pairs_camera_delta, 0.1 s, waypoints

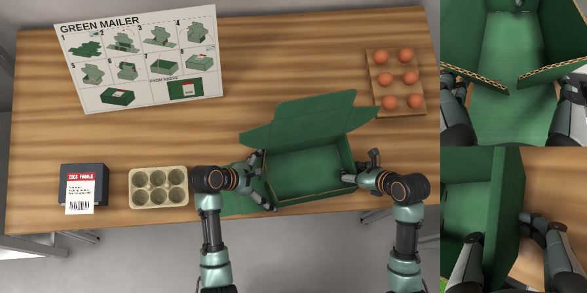R 361 69 1328, -39 -14 91, 90 -24 36, 7, tips 0 -9 142, 12 15 145, -12 15 145. L 140 96 1322, 74 6 67, 14 96 -25, 126, tips 0 83 140, 12 -88 136, -12 -82 142. Base. Camera 1322, 0 -29 -96

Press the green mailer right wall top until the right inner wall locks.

R: position x=-6 y=+1 z=+9 rotation rx=-0.8 ry=+0.1 rz=+3.1 grip=-7 thumb thumb_x=+0 thumb_y=+3 thumb_z=-2 index index_x=+0 index_y=-6 index_z=-1 middle middle_x=+0 middle_y=-6 middle_z=-1 | L: position x=+2 y=-18 z=+7 rotation rx=+0.4 ry=+1.1 rz=+2.4 thumb thumb_x=+0 thumb_y=-15 thumb_z=+6 index index_x=+0 index_y=+6 index_z=+3 middle middle_x=+0 middle_y=+16 middle_z=+7 | base forward=+0 left=+0 turn_left=+0.0
